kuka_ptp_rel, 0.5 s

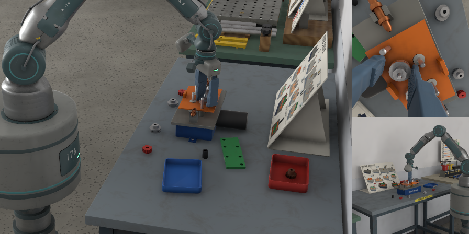R joints -26 35 100 5 47 -25, 520 257 111, -5 4 -100, -74 67 7, 48. Torso joints 208. Base. Camera 867 -1450 941, -22 86 -46, 97 25 2

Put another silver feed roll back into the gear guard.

PTP_REL {A1 -0.30, A2 -2.23, A3 -0.40, A4 -0.21, A5 2.60, A6 0.60}
GRIP(47.5)
